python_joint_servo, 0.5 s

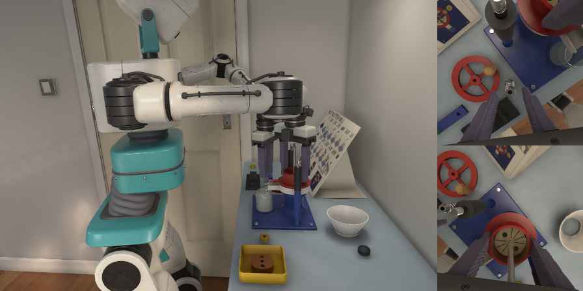R joints 89 5 -95 75 -90 85 -141, 486 20 134, 0 -1 -100, 51 -86 1, 71. L joints 106 36 -125 107 95 -62 26, 430 176 90, 0 0 -100, -65 -76 0, 46. Torso joints 367. Base. Camera 186 -839 495, 6 96 -27, 99 -8 -6
right.servo_j([1.548, 0.095, -1.664, 1.301, -1.570, 1.479, -2.465])
right.gripper.move(0.071)
left.servo_j([1.842, 0.627, -2.189, 1.873, 1.661, -1.077, 0.447])
left.gripper.move(0.046)
torso.move(0.367)
base.move(0.000, 0.000, 0.000)

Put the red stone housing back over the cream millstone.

right.servo_j([1.543, 0.098, -1.666, 1.305, -1.573, 1.472, -2.465])
right.gripper.move(0.061)
left.servo_j([1.843, 0.627, -2.189, 1.874, 1.660, -1.077, 0.447])
